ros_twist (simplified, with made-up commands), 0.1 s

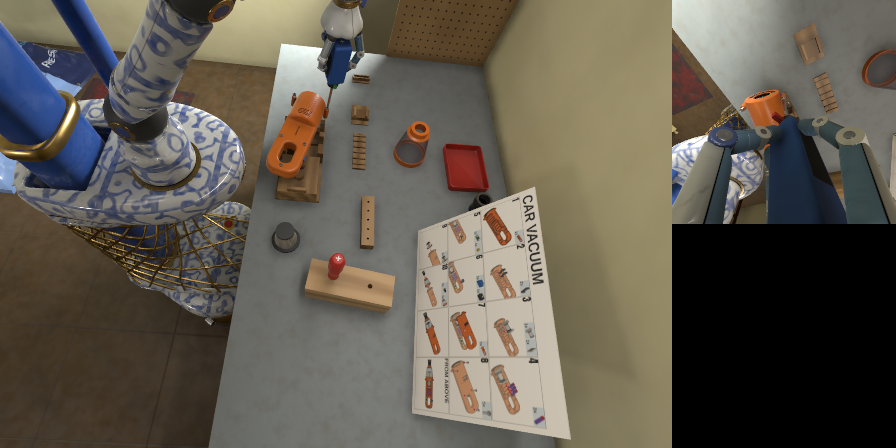R 446 226 1003, -6 -5 -100, 54 -84 1, 27, tips 0 -11 140, 21 14 145, -27 -2 142. Base. Camera 432 -481 1582, 6 44 -90, 100 5 8

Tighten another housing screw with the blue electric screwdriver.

twist: {linear: {x: -0.001, y: 0.003, z: 0.008}, angular: {x: 0.01, y: 0.01, z: 0.02}}
gripper: {position: 0.012}
thumb: {thumb_x: -0.005, thumb_y: -0.011, thumb_z: 0.012}
index: {index_x: 0.003, index_y: -0.009, index_z: -0.003}
middle: {middle_x: 0.011, middle_y: 0.012, middle_z: -0.001}
cmd_vel: {linear: {x: 0.000, y: 0.000}, angular: {z: 0.00}}
